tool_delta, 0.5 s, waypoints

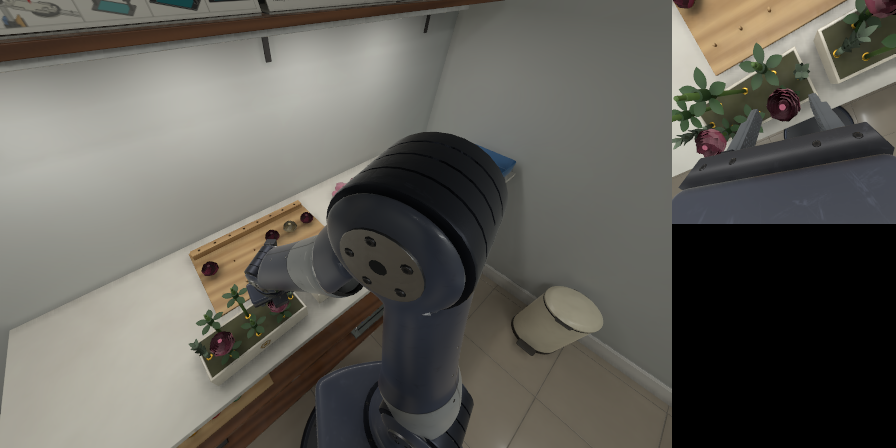R -153 593 309, -15 95 27, 88 0 48, 70. Base. Camera 774, 0 72 69, 100 0 0

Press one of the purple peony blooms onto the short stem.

R585552485496499509500 B500500500
